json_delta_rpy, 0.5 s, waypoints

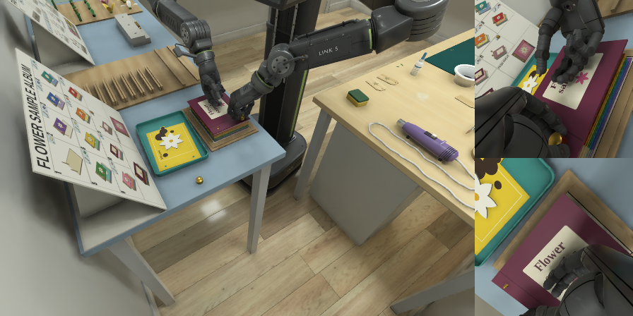R 450 164 886, 23 95 -22, -5 -21 -98, 18, tips 13 24 104, 20 55 105, 5 55 106, -8 34 56, -18 33 50. L 424 242 859, -2 1 -100, -77 63 3, 9, tips 12 -29 104, 20 -48 105, 5 -52 105, -9 -36 47, -18 -35 43. Base. Camera 845 656 1368, -45 -46 -77, -72 69 1

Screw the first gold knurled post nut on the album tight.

{"right": {"position": {"x": 0.3, "y": -0.3, "z": -4.0}, "rotation": {"roll": 0.4, "pitch": -0.2, "yaw": -0.1}, "grip": 0.27, "thumb": {"thumb_x": 0.1, "thumb_y": 0.3, "thumb_z": 0.0}, "middle": {"middle_x": 0.2, "middle_y": 7.5, "middle_z": 0.7}, "little": {"little_x": -0.3, "little_y": 0.1, "little_z": -0.2}}, "left": {"position": {"x": 3.8, "y": 0.9, "z": -0.5}, "rotation": {"roll": -0.8, "pitch": -1.3, "yaw": -59.4}, "grip": 0.00, "thumb": {"thumb_x": -0.5, "thumb_y": -12.6, "thumb_z": -4.7}, "index": {"index_x": -0.8, "index_y": 4.0, "index_z": -1.2}, "middle": {"middle_x": 0.0, "middle_y": 7.9, "middle_z": -2.9}, "ring": {"ring_x": -0.2, "ring_y": -0.2, "ring_z": -0.4}, "little": {"little_x": 0.3, "little_y": 0.0, "little_z": 0.0}}, "base": {"forward": 0.1, "left": 0.0, "turn_left": 0.0}}
